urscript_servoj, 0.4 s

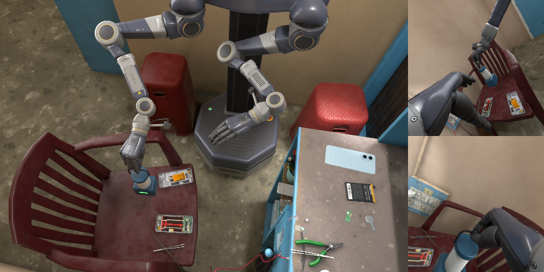R joints 65 84 -118 98 -5 -37 110, 599 -309 755, 49 4 -87, 86 -17 48, 0, tips 15 43 124, 18 51 125, 6 44 64, -10 41 57, -22 41 52. L joints -88 57 113 120 17 -94 -92, 399 -19 762, 28 -41 -87, -50 70 -50, 96, tips 15 12 123, 21 -106 124, 4 -106 125, -13 -107 122, -28 -104 102. Torso joints 413. Camera 978 71 1768, -49 -14 -86, -21 98 -4
servoj([1.1341, 1.4631, -2.0528, 1.7055, -0.0873, -0.6535, 1.9171]) # right
rq_move(255) # right
set_thumb([0.015, 0.043, 0.124]) # right
set_index([0.018, 0.051, 0.125]) # right
set_middle([0.006, 0.044, 0.064]) # right
set_ring([-0.010, 0.041, 0.057]) # right
set_little([-0.022, 0.041, 0.052]) # right
servoj([-1.5319, 0.9927, 1.9775, 2.0947, 0.2942, -1.6366, -1.6068]) # left
rq_move(0) # left
set_thumb([0.015, 0.012, 0.123]) # left
set_index([0.021, -0.106, 0.124]) # left
set_middle([0.004, -0.106, 0.125]) # left
set_ring([-0.013, -0.107, 0.122]) # left
set_little([-0.028, -0.104, 0.102]) # left
set_torso([0.413])

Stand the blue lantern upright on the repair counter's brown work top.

servoj([1.0241, 1.6847, -1.9578, 1.8630, 0.2126, -0.7630, 1.8995]) # right
set_thumb([0.018, 0.056, 0.119]) # right
set_index([0.019, 0.040, 0.120]) # right
set_middle([0.006, 0.045, 0.063]) # right
set_ring([-0.010, 0.043, 0.056]) # right
set_little([-0.022, 0.042, 0.051]) # right
servoj([-1.5310, 0.9961, 1.9794, 2.0951, 0.2921, -1.6372, -1.6108]) # left
